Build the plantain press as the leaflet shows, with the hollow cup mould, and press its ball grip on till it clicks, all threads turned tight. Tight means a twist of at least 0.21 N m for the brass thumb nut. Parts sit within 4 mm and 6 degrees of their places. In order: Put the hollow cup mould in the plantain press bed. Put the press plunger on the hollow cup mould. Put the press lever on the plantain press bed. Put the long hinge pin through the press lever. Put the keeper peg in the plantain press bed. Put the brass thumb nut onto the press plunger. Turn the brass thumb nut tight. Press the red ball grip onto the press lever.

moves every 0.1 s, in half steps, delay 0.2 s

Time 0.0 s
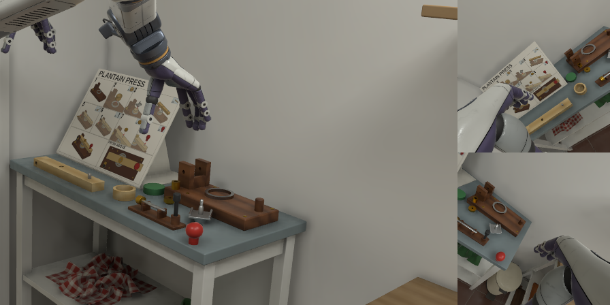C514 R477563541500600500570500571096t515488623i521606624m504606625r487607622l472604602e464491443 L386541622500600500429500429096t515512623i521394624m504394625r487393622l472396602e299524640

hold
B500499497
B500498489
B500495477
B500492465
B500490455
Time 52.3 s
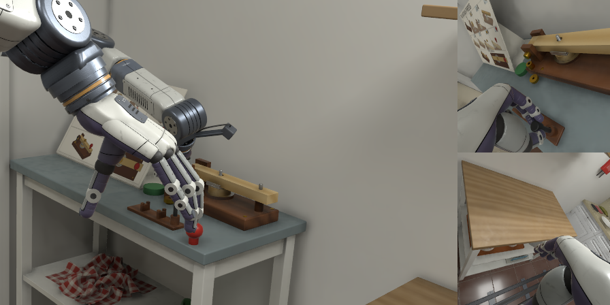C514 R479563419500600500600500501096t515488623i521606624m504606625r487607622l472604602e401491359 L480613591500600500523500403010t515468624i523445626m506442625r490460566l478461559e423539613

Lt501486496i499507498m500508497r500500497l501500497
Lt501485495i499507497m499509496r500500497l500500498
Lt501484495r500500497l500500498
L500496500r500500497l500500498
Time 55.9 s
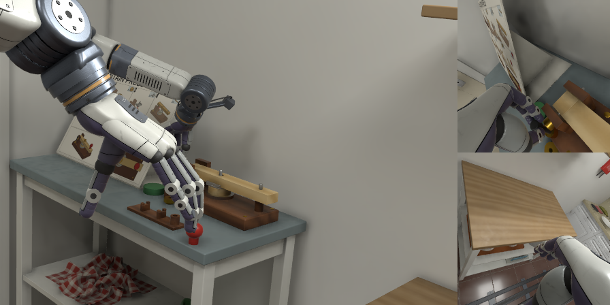C514 R479563419500600500600500501096t515488623i521606624m504606625r487607622l472604602e401491359 L476608640500600500554500416008t516466624i524446625m506442625r490457556l478458550e411535621

L500500500t500494498i499502499m500504498
L500498500t500501500i500499500m500499500
L500492500t500502500i500497500m500497500
L500472500500498500500t500504500i500496500m500496500
L498456494500494500500t500513500i500486500m500487500r500501502l500501501
L488468468500478500500t500514500i500481500m500485500r500502506l501502505
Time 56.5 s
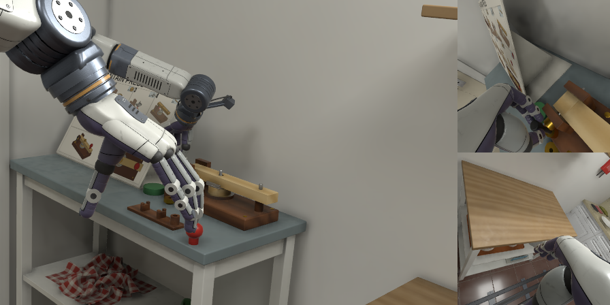C514 R479563419500600500600500501096t515488623i521606624m504606625r487607622l472604602e401491359 L476607640500600500554500416012t516468624i524444625m506440626r490457556l478458550e410534621

L480498443500464500500t500509500i500486500m500489500r500501504l500502504
L484550451498460501500r500503504l500500504e527518485
L493590474498464501500r500501505l500501504e540532476
L499594493500476500500l501501504
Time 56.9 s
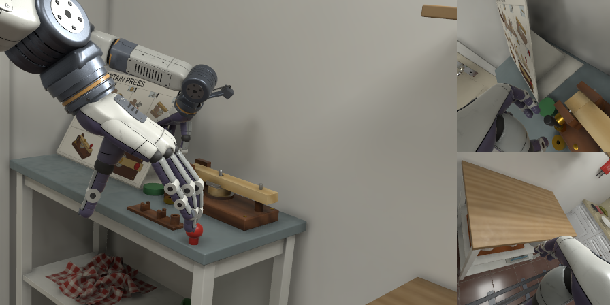C514 R479563419500600500600500501096t515488623i521606624m504606625r487607622l472604602e401491359 L474602634501600500566500425041t515481624i524426625m506425626r490459560l478460554e411534621

L499570498r500499503
L497536500l501500502
L499510498r500500501
L500500500500500500500
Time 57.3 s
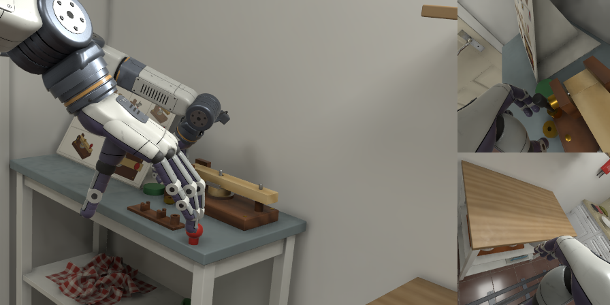C514 R480563419500600500600500501096t515488623i521606624m504606625r487607622l472604602e401491359 L473619631500600500578500437042t515482624i524425625m506424626r490460565l479461559e416540617

hold
hold
hold
hold
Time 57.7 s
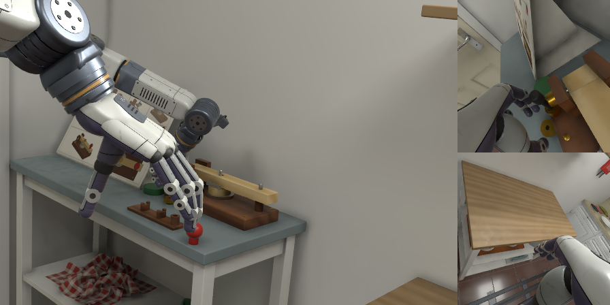C514 R479563419500600500600500501096t515488623i521606624m504606625r487607622l472604602e401491359 L473620631500600500578500437042t515482624i524425625m506424626r490460566l479461560e417541616

L499516498
L500534500
L500544500
L500540500
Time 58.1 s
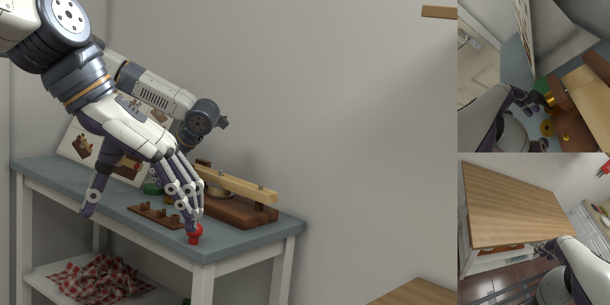C514 R479563419500600500600500501096t515488623i521606624m504606625r487607622l472604602e401491359 L473621631500600500578500437042t515482624i524425625m506424626r490460566l479461560e417541616

L500524500
L500508500
hold
hold
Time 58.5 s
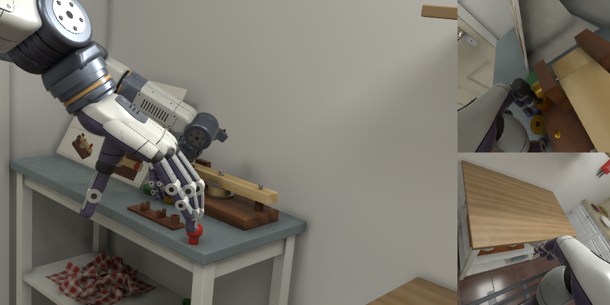C514 R479563419500600500600500501096t515488623i521606624m504606625r487607622l472604602e401491359 L473629631500600500578500437042t515482624i524425625m506424626r490460566l479461560e419545614

Lt500496500i500504500m500506499
hold
Lt500496500i500504500m500505500
Lt500497500i500504500m500504500
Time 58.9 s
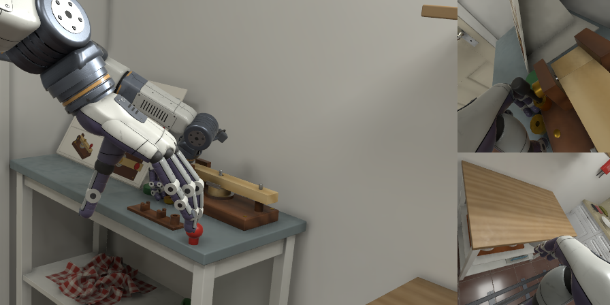C514 R479563419500600500600500501096t515488623i521606624m504606625r487607622l472604602e401491359 L473629631500600500578500437041t515481624i524426625m506425625r490460566l479461560e419545614

Lt500497500i500504500m500504500
Lt499497500i500504500m500505500
Lt499497500i500504500m500504500
Lt500496500i500499500m500504500
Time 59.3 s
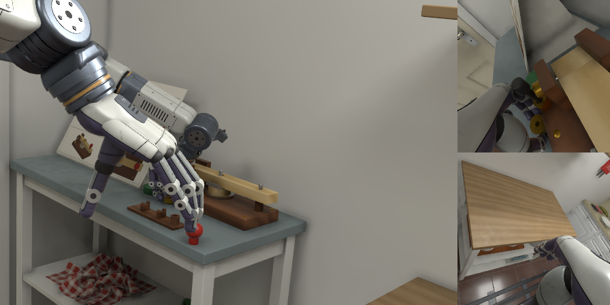C514 R479563419500600500600500501096t515488623i521606624m504606625r487607622l472604602e401491359 L473629631500600500578500437030t516477624i524432625m506432625r490460566l479461560e419545614

Lt500501500i500499500m500505500
Lt500499500i500501500m501500500
Lt501493499i499505500m500502499r500500499l500500499
Lt501487497i499507499m500504498r500500497l500500497
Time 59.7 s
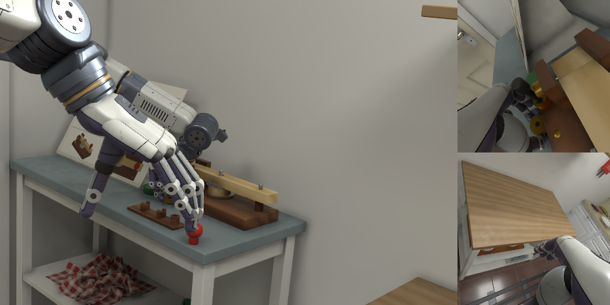C514 R479563419500600500600500501096t515488623i521606624m504606625r487607622l472604602e401491359 L473629631500600500578500437026t515475624i524432625m506436626r490460566l479461560e419545614

Lt501489497i499505498l501500497
Lt501489497i499506498r500500497
Lm500505498r500500497l501499497
Lt501489498
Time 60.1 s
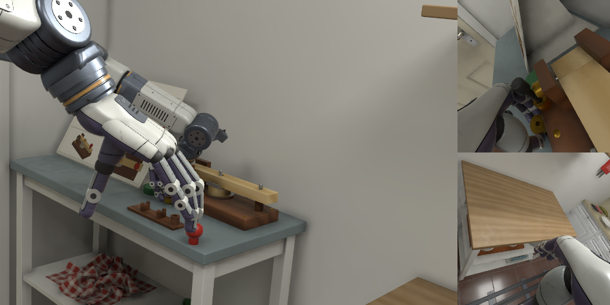C514 R479563419500600500600500501096t515488623i521606624m504606625r487607622l472604602e401491359 L473629631500600500578500437023t515473624i524434626m506437625r490460563l479461557e419545614

Lr500500497l500500498
L499496498t501488497i499507498r500500497l500500498
L501476492500504500500l500500498
L504452480500510500500t501487497r500499498l500499498
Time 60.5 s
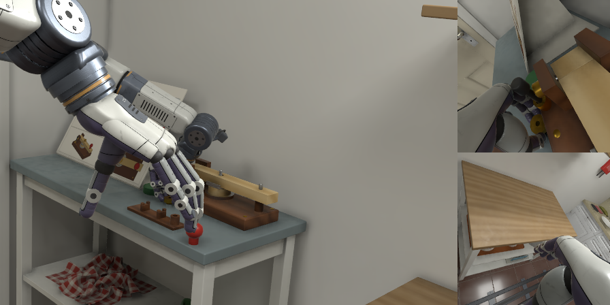C514 R479563419500600500600500501096t515488623i521606624m504606625r487607622l472604602e401491359 L473629631500600500578500437023t515473624i523434625m507437625r490460560l479460554e419545614

L516428460500518500500m499506498
L531416447500524500500r500499499l500499499e508462503
L563418472500528500500t502486496i499508498m499506497r499499499l500499499
L593430509501530502500t502484496i499509498m500506497
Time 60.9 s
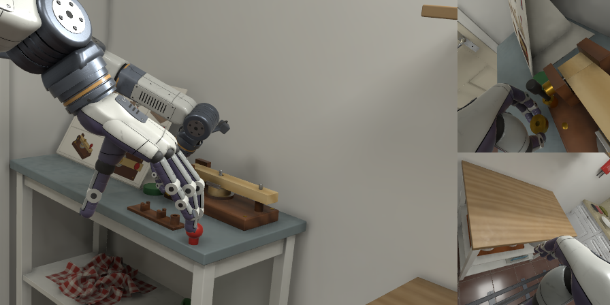C514 R479563419500600500600500501096t515488623i521606624m504606625r487607622l472604602e401491359 L474620627500600500573500432023t514473624i523434625m506437625r490459558l479460552e417541616

L608446539500532503500t502483495i499510497m500507497r500499499l500499499
L603460548498530501500r500498499
L582480542500522500500
L555498529502514499500
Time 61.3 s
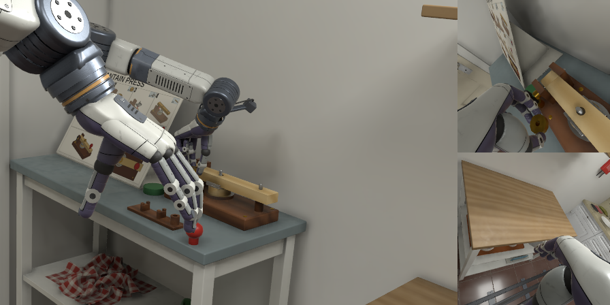C514 R479563419500600500600500501096t515488623i521606624m504606625r487607622l472604602e401491359 L491605626499600500557500418022t514473624i524434625m506438624r490458557l478458551e426536611

L526504515
L510504505
L501502502
hold
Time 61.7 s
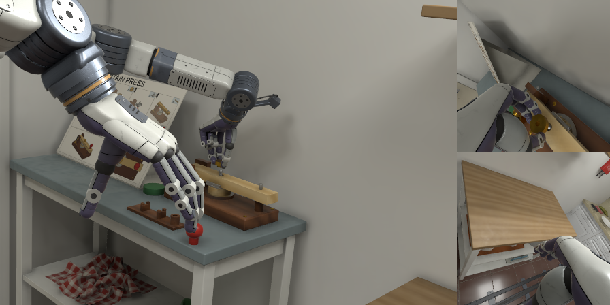C514 R479563419500600500600500501096t515488623i521606624m504606625r487607622l472604602e401491359 L504603633499600499547500412022t514473624i524434625m506438624r490457556l478458551e435536603

hold
L500504500
L500508500
L500510500
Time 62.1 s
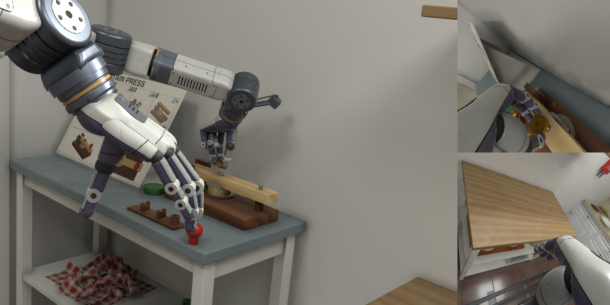C514 R479563419500600500600500501096t515488623i521606624m504606625r487607622l472604602e401491359 L504603633500600500547500412022t514473624i524434625m506438624r490457556l478458551e435536603

L500512500
L500512500
L500512500
L500510500
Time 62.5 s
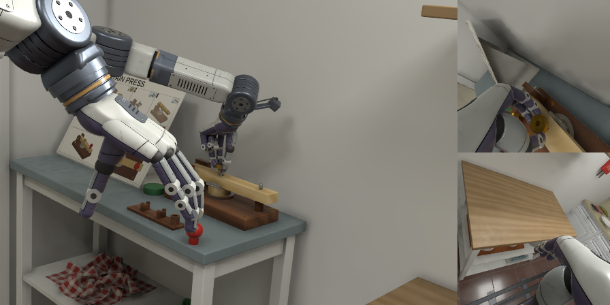C514 R479563419500600500600500501096t515488623i521606624m504606625r487607622l472604602e401491359 L504605633500600500547500412022t514473624i524434625m506438624r490457556l478458551e435538602

hold
hold
hold
hold
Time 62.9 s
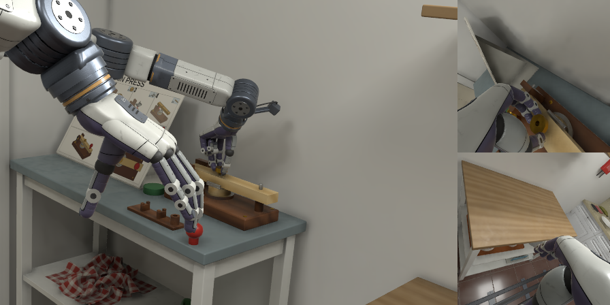C514 R479563419500600500600500501096t515488623i521606624m504606625r487607622l472604602e401491359 L504607633500600500547500412022t514472624i524434625m506438624r490457556l478458551e436539602

hold
L503502500
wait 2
L500502500500512500500
L498502501502532499500t503482495i499511498m500507498e472486535
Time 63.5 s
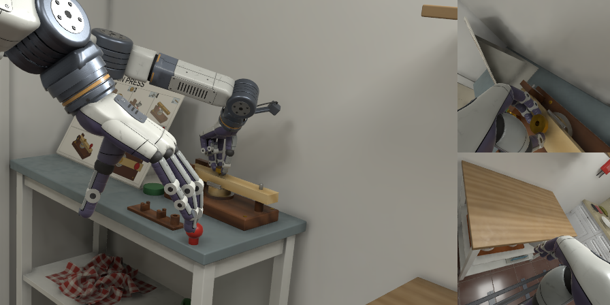C514 R479563419500600500600500501096t515488623i521606624m504606625r487607622l472604602e401491359 L504607633500600500547500412022t514472624i524434625m506438624r490457556l478458551e436539601

L500502503502568499500i499511497
L501502504500598500500
L498502504498614501500
L500502503498618501500e404480563
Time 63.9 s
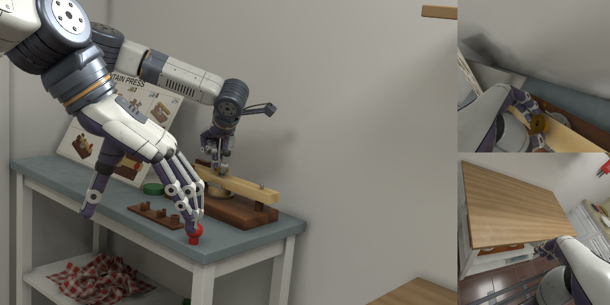C514 R479563419500600500600500501096t515488623i521606624m504606625r487607622l472604602e401491359 L504607633500600501514501401022t515472624i524434625m506438625r490457556l478458551e430536608

L501502502499616498500
L501502502499612498500
L500502500500596500500e447486525
L500502500500578500500
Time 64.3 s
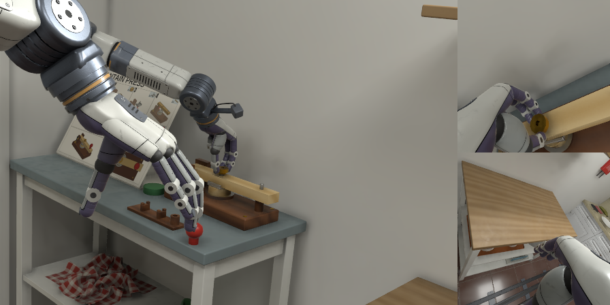C514 R479563419500600500600500501096t515488623i521606624m504606625r487607622l472604602e401491359 L504607634500600500436500423022t515472624i525434625m506438625r490457556l478458551e411533621

L503502500499566498500
L501504502499562498500
L501502502500560500500
L501502502500560500500
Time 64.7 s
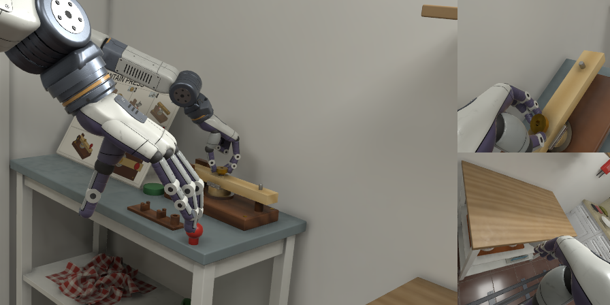C514 R479563419500600500600500501096t515488623i521606624m504606625r487607622l472604602e401492359 L504607634500600500405500469022t515472624i525434625m506438625r490457556l478458551e404531624

L501502502500558500500
L501502502500560500500e516532488
L503502500500568500500e533546480
L503502500500578500500
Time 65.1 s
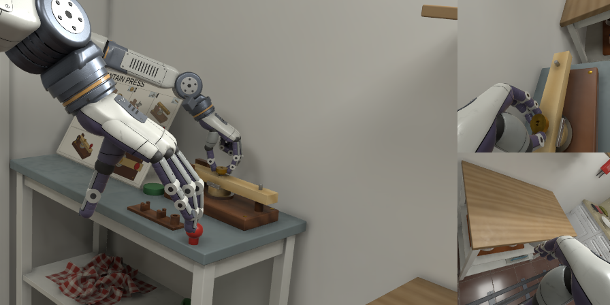C514 R479563419500600500600500501096t515488623i521606624m504606625r487607622l472604602e401491359 L505607634500600500401500511022t515472624i525434625m506438625r490457556l478458551e404534624

L500502500500576500500
L499502498500550500500
hold
hold
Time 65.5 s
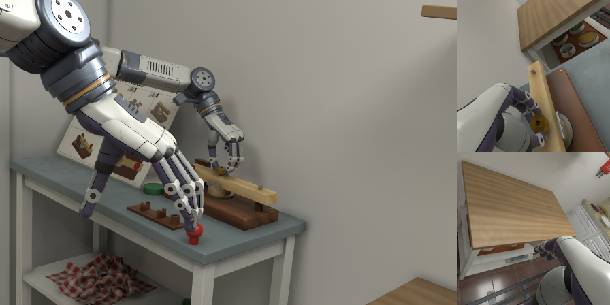C514 R479563419500600500600500501096t515488623i521606624m504606625r487607622l472604602e401491359 L505607634500600500419500558021t515472624i525434625m506438625r490457556l478458551e415542617

L498502501
hold
hold
L500502500502488499500t501487497i498509498m500505498
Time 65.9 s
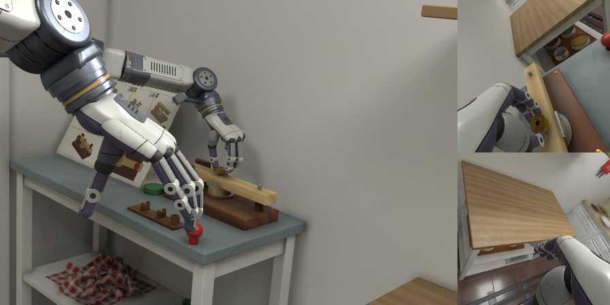C514 R479563419500600500600500501096t515488623i521606624m504606625r487607622l472604602e401491359 L505607634500600500421500561021t515472624i525434625m506438625r490457556l478458551e418543615

L500502500502472499500t500495499i499503499m500502499
L498502501500454500500t500501500i500499500m500499500
L500502500500440500500t501503500i500496500m500497500
L499502498500430500500t501505500i500495500m500495500
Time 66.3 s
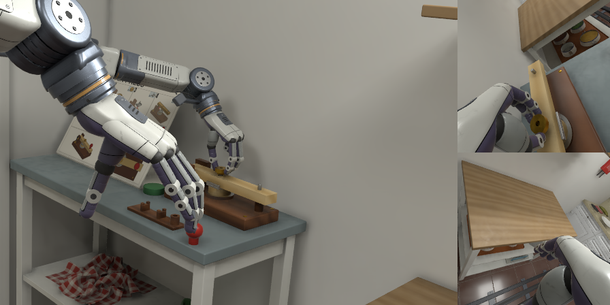C514 R479563419500600500600500501096t515488623i521606624m504606625r487607622l472604602e401491359 L505607634500600500414500550023t514473624i524434625m506438625r490457556l478458551e414542618

L499500496500432500500t501506500i500494500m500491500r500502504l500502504
L499498496499436498500t501504500i500498500m500493500r500501503l500501503
L499498496499436498500t500501500r500502506l501502506
L500500497500436500500t500499500i499501500r500500504l500500503
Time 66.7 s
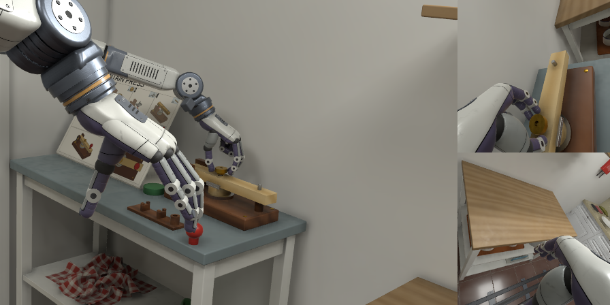C514 R479563419500600500600500501096t515488623i521606624m504606625r487607622l472604602e401491359 L504608634499600500400499505035t515479624i524427625m506430625r490458558l478459553e404538623

L500500497500432500500r500500504l500500503e499512498
L502500499500424500500r500500502l500500502e506532492
L501500502502418499500r500500502
L501500502502406499500r500500502
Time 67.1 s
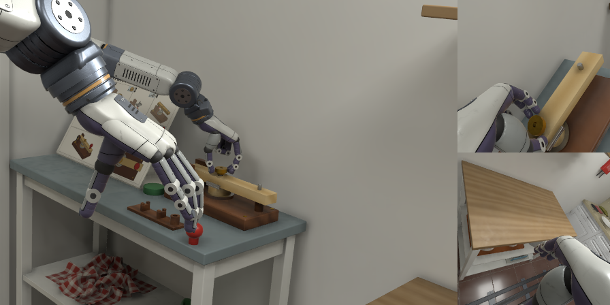C514 R479563419500600500600500501096t515488623i521606624m504606625r487607622l472604602e401491359 L504608633500600500409500458036t515479624i524428625m506428625r490459563l478460557e402536624

L501500502500390500500l501500501
L501500502500380500500r500501501
L500500500501380502500r500501501l500501501
L499502498500384503500l500501501
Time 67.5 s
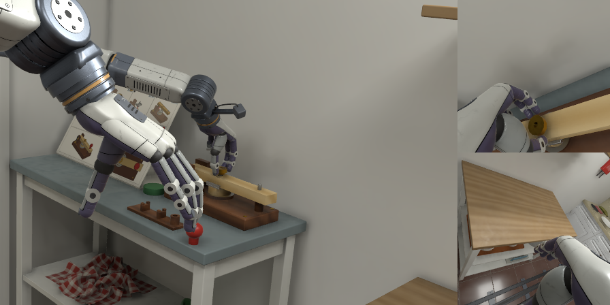C514 R479563419500600500600500501096t515488623i521606624m504606625r487607622l472604602e401491359 L504607633501600500459500409036t515478624i524428625m506428625r490459565l479460559e410542620

L499502498498388501500e602506416
L497502497500416503500
L497498497500458503500
hold
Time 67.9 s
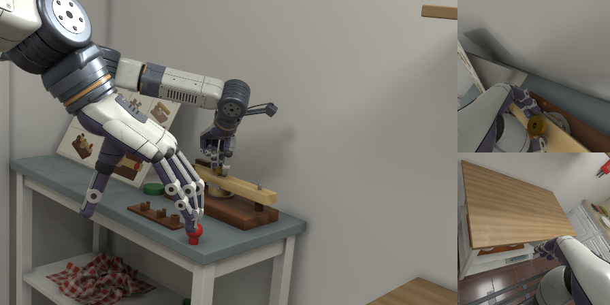C514 R479563419500600500600500501096t515488623i521606624m504606625r487607622l472604602e401491359 L504608633501600500538500407036t515478624i524428625m506428625r490460566l479461560e429547606

hold
L500500500500500500500
L502500499500502500500t500489500i500511500m500511500
L502500499500506500500t500496500i500502500m500502500
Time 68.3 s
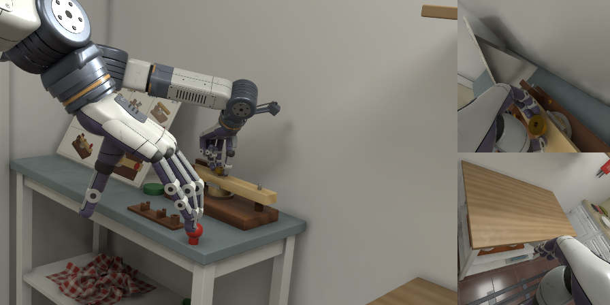C514 R479563419500600500600500501096t515488623i521606624m504606625r487607622l472604602e401491359 L504608633500600500547500412036t515478624i524428625m506428625r490460566l479461560e434546601

L500500500500512500500t500501500i500503500m500503500
L500500503500516500500t500496499i500503499m500502499
L500500503500540500500t501488497i499508498m500507498r500500498l500499498
L501500502500580500500t501481495i499510497m500509497r500500497l501500497
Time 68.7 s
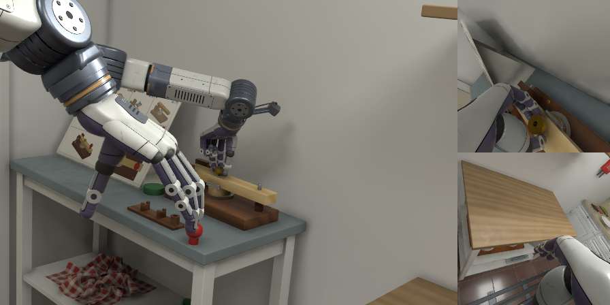C514 R479563419500600500600500501096t515488623i521606624m504606625r487607622l472604602e401491359 L504607633500600500542500409028t515476624i524432626m506432625r490460566l479461560e433546602

L500500503500608500500t501481494i499510497r500500497l501499497
L500500503500620500500t501481495r500500497l501499497e404474573
L498500501500620500500r500500497
L500500500499618498500r500500497l500500498
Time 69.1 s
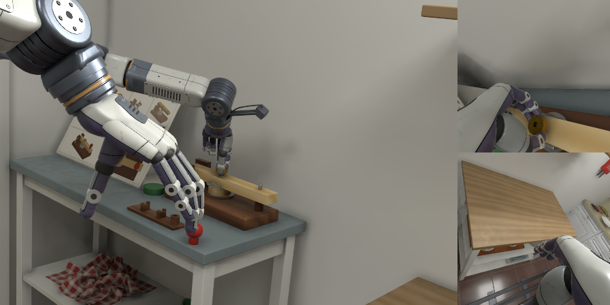C514 R479563419500600500600500501096t515488623i521606624m504606625r487607622l472604602e401491359 L505608633500600500483500401023t515473624i524435625m506435625r490460563l479460557e420545613

L502500499499606498500r500500497l500500498e438474533
L500498500499590498500
L502500499499578498500t501482495r500499497l500499498
L503500500499570498500
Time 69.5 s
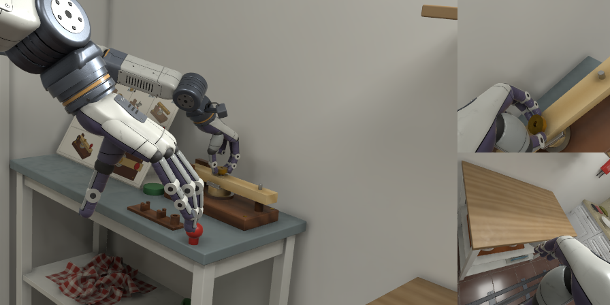C514 R479563419500600500600500501096t515488623i521606624m504606625r487607622l472604602e401491359 L504608633499600500417500444023t515473624i524435625m506435625r490460559l479460554e404540623

L501498502499568498500
L501498502499566498500r499499499l500499499
L503500500502566499500
L503500500502568499500
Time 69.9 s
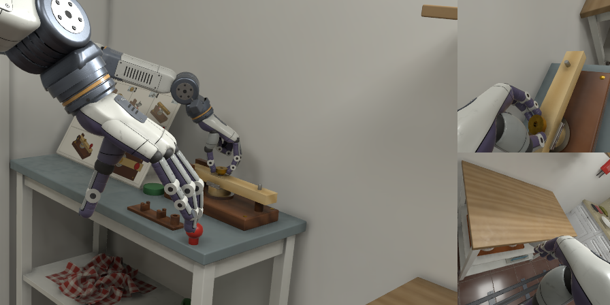C514 R479563419500600500600500501096t515488623i521606624m504606625r487607622l472604602e401491359 L504608633500600500400500491023t515473624i524435625m506435625r490459557l479459552e401539624

L501500502500574500500r500499499l500500499
L501500502500580500500
L502500499500568500500
L500500497500536500500
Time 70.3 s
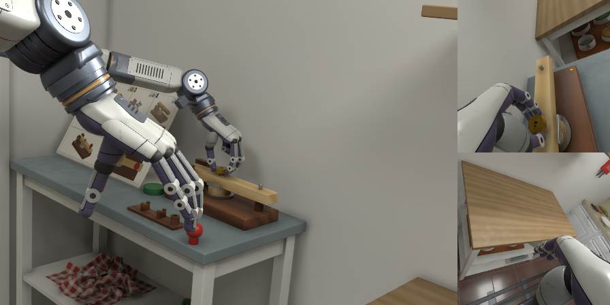C514 R479563419500600500600500501096t515488623i521606624m504606625r487607622l472604602e401491359 L505608633500600500409500541023t516473624i524434625m506435625r490458556l478458551e407543621

hold
hold
L497500500498502501500
hold
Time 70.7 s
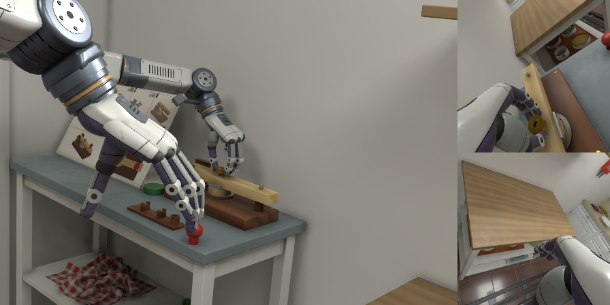C514 R479563419500600500600500501096t515488623i521606624m504606625r487607622l472604602e401491359 L505608633501600500421500561023t516473624i524435625m506435625r490458556l478458551e416545616

hold
hold
L501500502501486502500t500490498i499505499m500504499
L501500502501472502500t500499500i500501500m500501500
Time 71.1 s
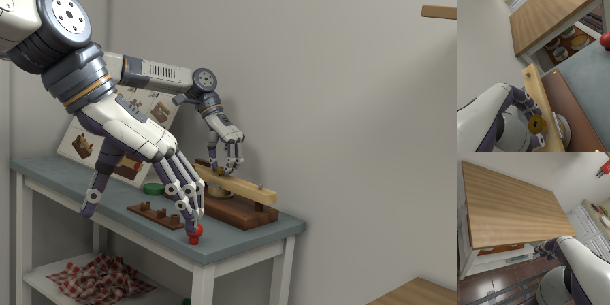C514 R479563419500600500600500501096t515488623i521606624m504606625r487607622l472604602e401491359 L505608633500600499421500562023t515473624i524435625m506435625r490458556l478458551e417545615

L500500500502452499500t500502500i500498500m500498500
L500500500502436499500t500503500i500496500m500496500
L499500498499428498500t501503500i500496500m500496500
L500498497499428498500i500497500m500497500
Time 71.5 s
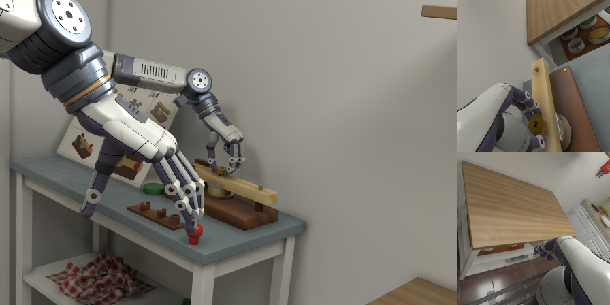C514 R479563419500600500600500501096t515488623i521606624m504606625r487607622l472604602e401491359 L505608633500600501408499539027t515475624i524433625m506433625r490458556l478458551e410544619

L502500499499430498500m500498500r500501502l500501502e478474514
L502500499499434498500t500501500m500498500r500501504l500501503
L500500500500432500500i499499500r500503505l501502506
L500500500500426500500r500501506l501501504e506522495
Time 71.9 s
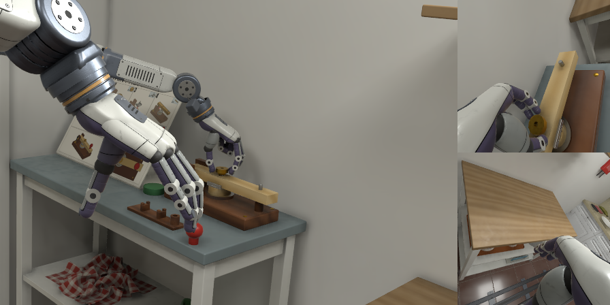C514 R479563419500600500600500501096t515488623i521606624m504606625r487607622l472604602e401491359 L505608633500600500401500490033t516478624i524429625m506430625r490458557l478459552e402540624

L501498502500420500500l500500503e515540487
L500502503500410500500r500499503l500500502
L501500502500394500500r500500502
L502502499500384500500r500500502
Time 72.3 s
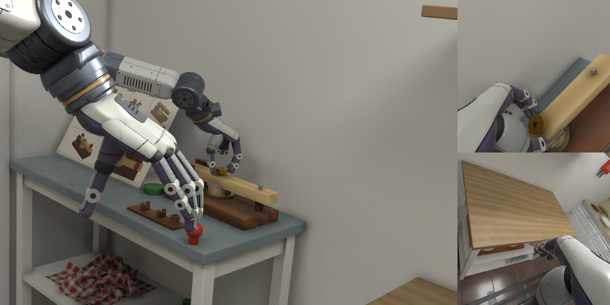C514 R479563419500600500600500501096t515488623i521606624m504606625r487607622l472604602e401491359 L505607633500600500420500440035t515478624i523428625m506428625r490460564l478460557e402542623

L500502500501382502500l501500501
L500502500500384503500e600518429
L499502498500390503500
L497500497500400503500l500501501
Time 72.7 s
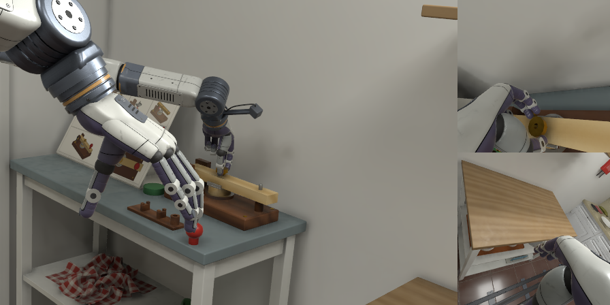C514 R479563419500600500600500501096t515488623i521606624m504606625r487607622l472604602e401491359 L505608634501600500490500400035t515478624i523428625m506428625r490460566l479460558e416549615

L496500495500434503500
hold
hold
hold
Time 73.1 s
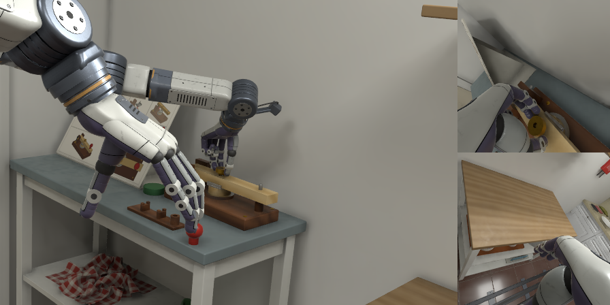C514 R479563419500600500600500501096t515488623i521606624m504606625r487607622l472604602e401491359 L505607633500600500546500411035t515478624i523428625m506428625r490460566l479461560e434550600

hold
hold
L502502499500504500500t500489500i500510500m500510500
L502502499500508500500t500496500i500501500m500501500
